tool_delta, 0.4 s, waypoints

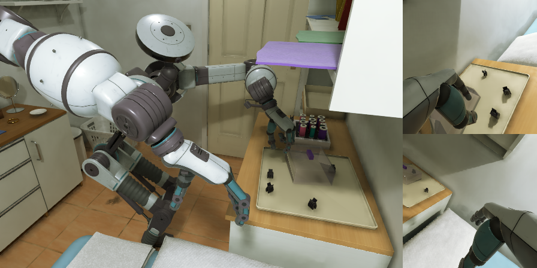R 12 411 455, 0 100 0, 98 0 -20, 119, tips 21 -14 152, 30 130 154, 6 130 155. L 322 564 981, 3 100 -3, -75 4 66, 17, tips 21 -32 153, 23 -85 155, 9 -54 93. Base. Camera 701, 0 45 89, 100 0 0

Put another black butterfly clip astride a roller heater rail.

R500500500500500500500 L610466532497501516499t500500500i500500500m500500500 B500500500
